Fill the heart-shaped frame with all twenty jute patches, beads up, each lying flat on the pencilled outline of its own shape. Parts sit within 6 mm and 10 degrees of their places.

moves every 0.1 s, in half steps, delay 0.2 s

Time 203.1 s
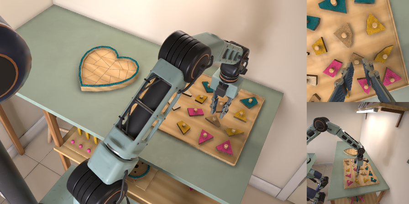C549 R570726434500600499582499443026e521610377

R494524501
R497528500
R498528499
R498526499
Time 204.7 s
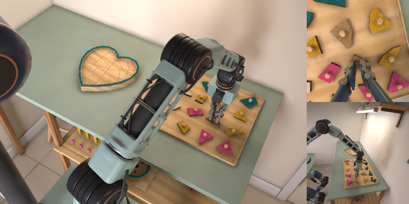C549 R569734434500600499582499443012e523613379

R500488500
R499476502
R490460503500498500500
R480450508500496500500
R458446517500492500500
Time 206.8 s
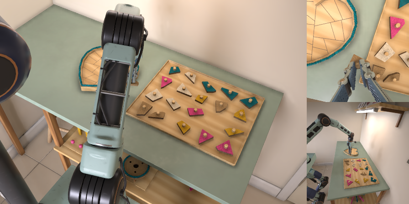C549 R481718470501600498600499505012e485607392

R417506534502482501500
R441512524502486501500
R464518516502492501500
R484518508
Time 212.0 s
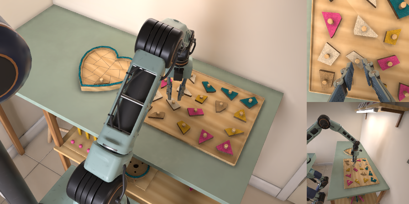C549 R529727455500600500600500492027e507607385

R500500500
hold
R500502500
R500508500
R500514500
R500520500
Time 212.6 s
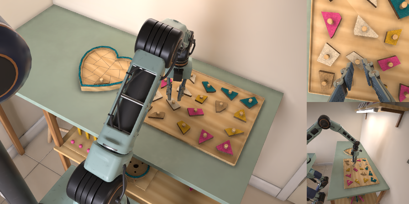C549 R529728455500600500600500492027e507608385

R500522500
R500522500
R500516500
R500510500
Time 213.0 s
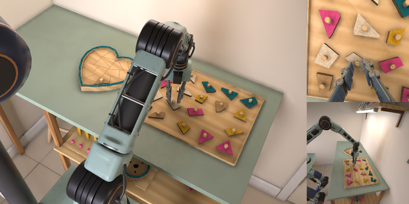C549 R529732455500600500600500492027e508609387

hold
hold
R500500500500500500473
hold
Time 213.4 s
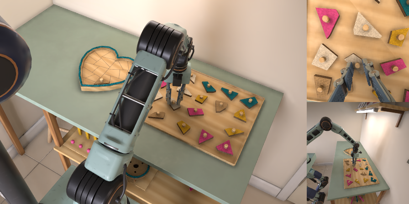C549 R529734455500600500600500492027e508611388

hold
hold
hold
hold
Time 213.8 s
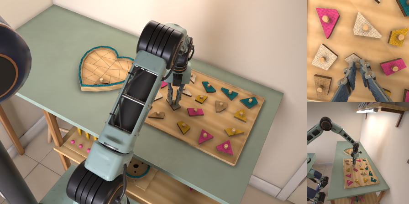C549 R529734455500600500600500492013e508611388

hold
hold
R500490500
R500478500
R496462502500496500500
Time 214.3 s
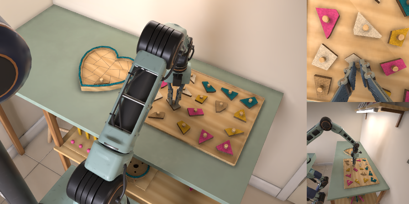C549 R529734455500600500600500492012e508611388

R491452506500488500500
R482446512498476499500
R473450520498464499500
R463464528500450500500
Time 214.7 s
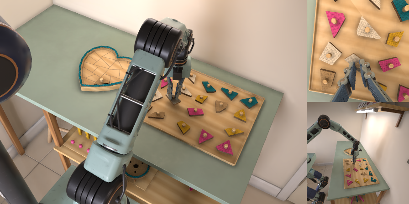C549 R528725456500600500600500498012e507607385

R454476533500440500500
R450490535500434500500
R448498539500430500500
R447502536500430500500
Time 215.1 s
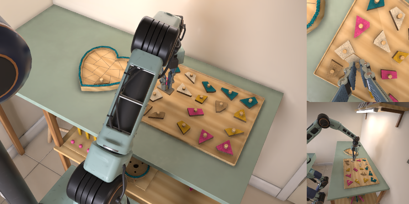C549 R519718462501600500593500537012e505606385

R448500539500430500500
R448500539500430500500
R448502539500430500500
R447500536502430501500
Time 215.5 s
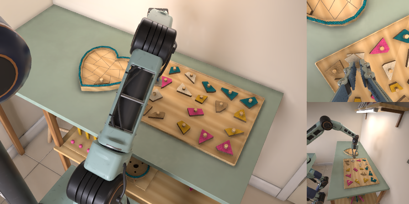C549 R508718470501600500561500579012e504610389

R449500537502430501500
R449500537500430500500
R448500539500430500500
R448500539500430500500
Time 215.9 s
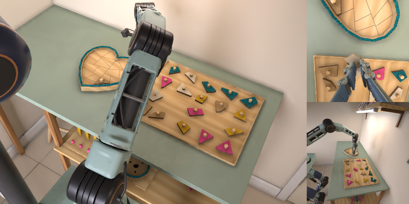C549 R497718479500600500512500599012e502616395

R446500537502430501500
R449500537502432501500
R450500535501434498500
R457506533501442498500
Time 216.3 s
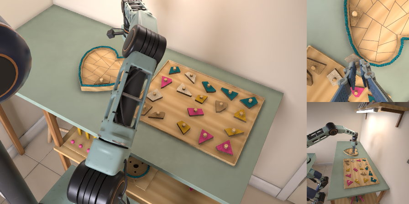C549 R485718487499600500460500592012e499623402

R464510526500452500500
R476516517502466501500
R485522511502480501500
R494520505500490500500
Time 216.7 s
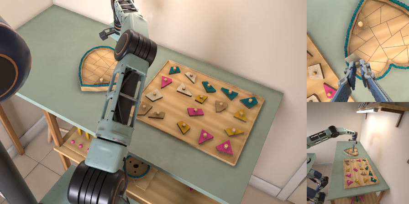C549 R476719493500600500427500568012e493632407

R498516503
hold
hold
hold
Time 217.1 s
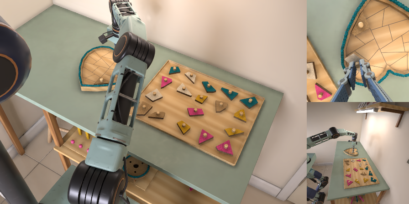C549 R475723494500600500422500563012e492635409

hold
R502504501
R502510501
R502514501
R502516501500502500500
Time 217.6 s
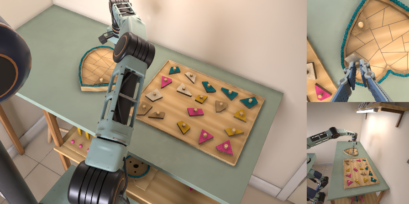C549 R475724494500600500422500563012e492635409

R500518500
R500518500
R500516500
R499514502
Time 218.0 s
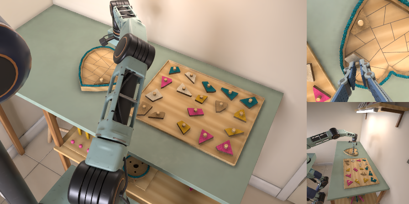C549 R475727494500600500423500564012e492637410

R499512502
R500508500
hold
hold
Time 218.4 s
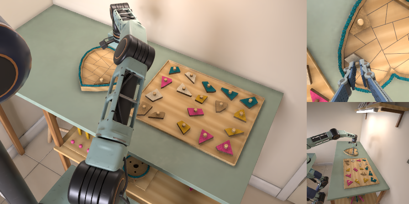C549 R475730495500600500423500564012e492638410

R500504500500500500510
R500504500500500500509
R500502500
hold
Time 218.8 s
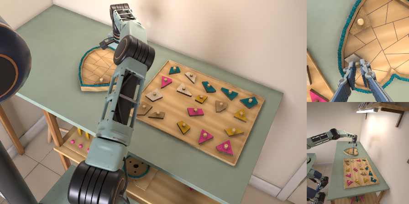C549 R475731494500600500423500564018e492639410

R500494500
R500486500
R503474500
R507462500
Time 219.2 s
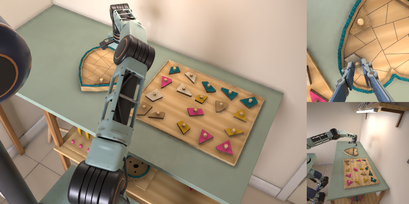C549 R475730494500600500423500564022e492638410

R519460504502500497505
R539460508506500495500
R565470512510502493500
R592482519513502489500e538488485
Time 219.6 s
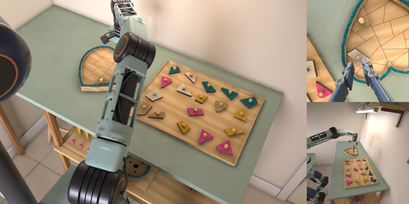C549 R478722495501600501423500564026e492635409

R608492524514502488500
R618500524517504487500
R621500523518504486500
R623498524519504484500
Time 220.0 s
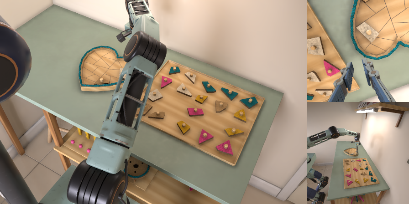C549 R499719499509599511424500565027e499632406

R611502523518502486500
R593512518515502486500
R569524513511502488500
R546532508507502493500
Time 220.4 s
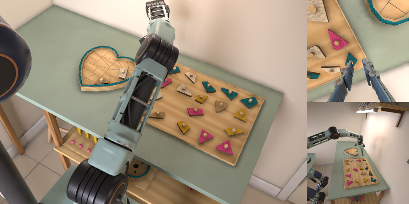C549 R524719504520595523425499567027e507631402

R525530506505500496500
R510524503
R503514500
R500506500
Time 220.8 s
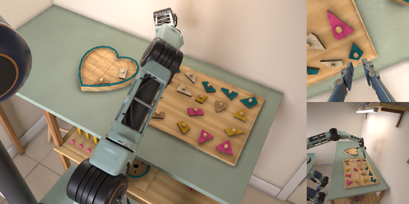C549 R533726506524593528426499567027e510634402

hold
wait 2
R500506500
R500512500
R502518501
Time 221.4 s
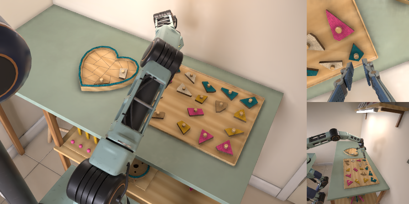C549 R533727506524593528426499567027e510634402

R502522501
R500522500
R499518502
R499514502
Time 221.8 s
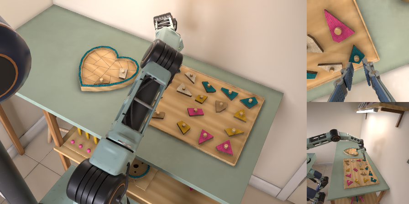C549 R533731506524593528426499567027e510636403

hold
R500502500
R500500500500500500473
hold
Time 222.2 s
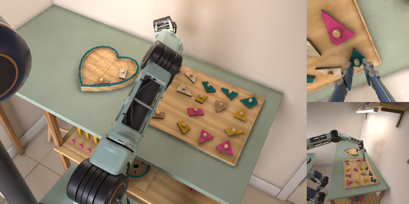C549 R533734506524593528426499567027e510638404

hold
hold
hold
hold
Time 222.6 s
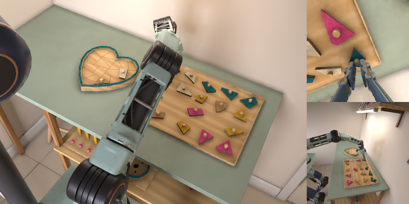C549 R533734506524593528426499567013e510638404

hold
hold
R500490500
R498478499
R491462496500502500500
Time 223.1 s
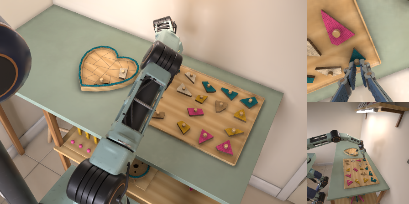C549 R533734506524593528426499567013e510638404

R479452495500506500500
R457446491500510500500
R436450486500516500500
R411462480498522499500
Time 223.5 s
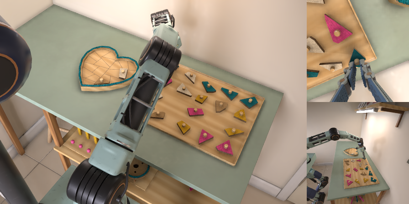C549 R530725505525593527428499569013e509633402

R392476476497526500500
R380490475499528502500
R377496473499528502500
R375500474498528499500
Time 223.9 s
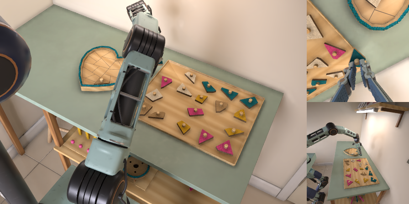C549 R509717501529593523441499580013e498624402

R375500474498530499500e431506514
R374500473499530502500
R375500474499530502500
R377500476500528500500
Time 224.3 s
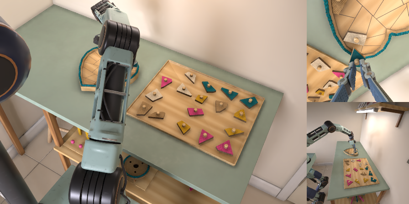C549 R481717495534593515460499592013e482621404

R379502477500528500500
R396504480500524500500
R417510482499520502500
R439516488499514502500
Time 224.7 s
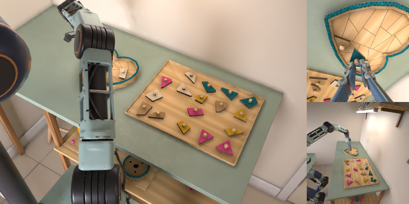C549 R455717490536593508480499598013e466626407

R463522493500508500500
R484522496
R496516499
R500508500
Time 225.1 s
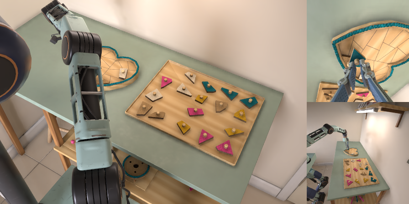C549 R444721487537593504489500599013e457632408

hold
hold
R500504500
R502510501499502502500
R502516501
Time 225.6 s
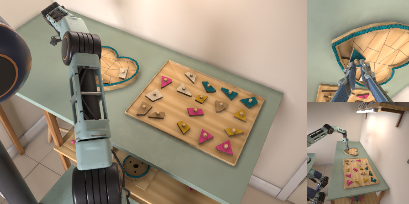C549 R443723487537593504489500599013e457633409

R502518501
R500516500
R500516500
R500514500
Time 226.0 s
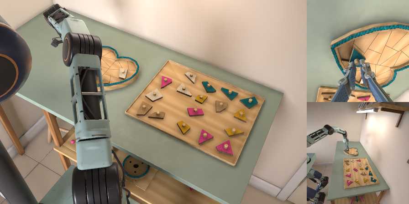C549 R444726487536593503490500600013e457635409

R500514500
R500512500
R500510500
hold
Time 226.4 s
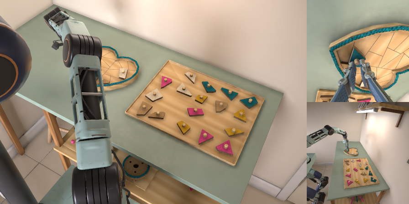C549 R444729487536593503490500600013e456636410

hold
R500502500500500500510
R500502500500500500509
hold
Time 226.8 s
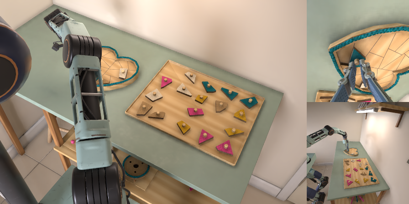C549 R444730487537593504490500600013e456636410

hold
R500496500
R500486500
R503474500
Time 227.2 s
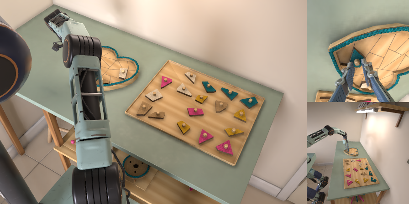C549 R444730487537593504490500600022e456636410

R508464499
R523460495500502503504
R541462490499504504500
R569472486498506506500
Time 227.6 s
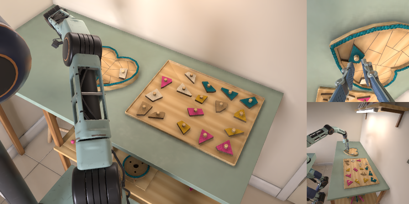C549 R444725487537593504490500600022e457634409

R593486481499508509500
R612494477499508512500
R625498474499510512500
R629500472499510512500e591468472
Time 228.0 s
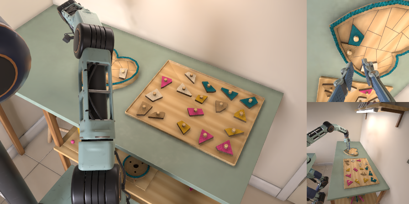C549 R458719484532595502494500600026e468623405

R629500472499510512500e590476471
R630500473499510512500
R626502472499510512500
R627502473499510512500
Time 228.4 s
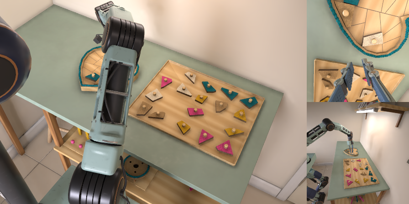C549 R486719479524597500501499600026e488615399

R627500473501510513500
R625500474502510511500
R627502471502512511500
R626502472502510511500
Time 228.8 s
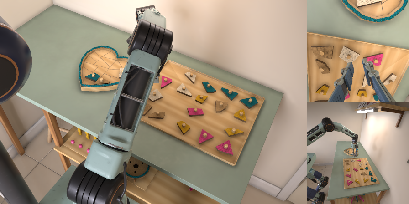C549 R514719473514599499509500600026e504614392

R622502474502510511500
R612506477500508510500
R597514481501508508500
R575524485501506506500
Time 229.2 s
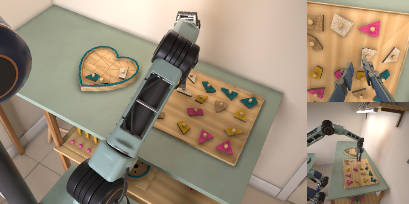C549 R541719467505600500517500599026e519618386

R550532489500504503500
R525532496
R511526498
R503514500
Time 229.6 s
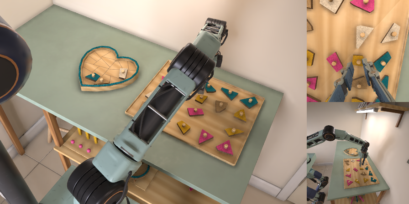C549 R558724463499600500521500598026e528626385

R500506500
hold
hold
R499506502
